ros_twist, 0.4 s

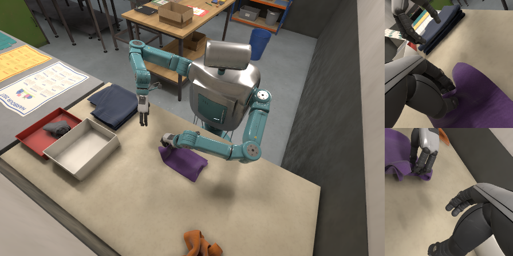R 484 -241 913, 3 2 -100, 85 53 4, 67, tips 15 6 124, 22 88 125, 4 88 126. L 524 -51 851, 0 -8 -100, -1 100 -8, 6, tips 14 -40 122, 21 -60 125, 5 -61 125. Base. Camera 923 282 1684, -55 -29 -79, -54 84 7

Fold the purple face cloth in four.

right_twist: {linear: {x: 0.000, y: 0.000, z: 0.000}, angular: {x: 0.00, y: 0.00, z: 0.00}}
right_gripper: {position: 0.068}
right_thumb: {thumb_x: 0.000, thumb_y: 0.000, thumb_z: 0.000}
right_index: {index_x: 0.000, index_y: 0.000, index_z: 0.000}
right_middle: {middle_x: 0.000, middle_y: 0.000, middle_z: 0.000}
left_twist: {linear: {x: 0.001, y: 0.065, z: 0.038}, angular: {x: -0.23, y: 0.00, z: 0.00}}
left_gripper: {position: 0.000}
left_thumb: {thumb_x: 0.000, thumb_y: 0.000, thumb_z: 0.000}
left_index: {index_x: 0.000, index_y: 0.000, index_z: 0.000}
left_middle: {middle_x: 0.000, middle_y: 0.000, middle_z: 0.000}
cmd_vel: {linear: {x: 0.000, y: 0.000}, angular: {z: 0.000}}
